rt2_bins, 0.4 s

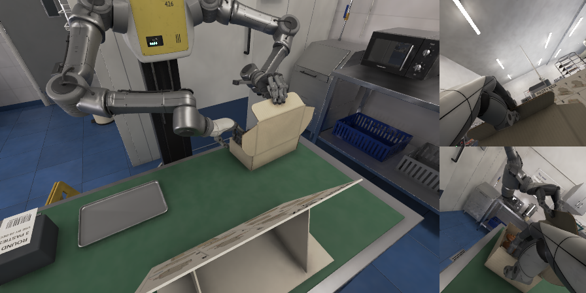R 575 78 950, 0 36 -93, -7 93 36, 27, tips 15 29 134, 25 72 135, 7 72 135, -11 73 131. L 628 222 1106, 82 -20 -54, -55 -4 -83, 0, tips 17 -44 134, 23 -57 136, 6 -58 136, -12 -58 132. Base. Camera 1109 -247 1420, -70 36 -62, 47 88 -2

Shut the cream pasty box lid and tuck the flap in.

0 129 128 132 130 128 128 191 128 128 128 129 131 128 128 128 128 128 128 128 128 128 128 128 128 128 255 128 128 128 128 128 128 128 128 128 128 128 128 128 128 128
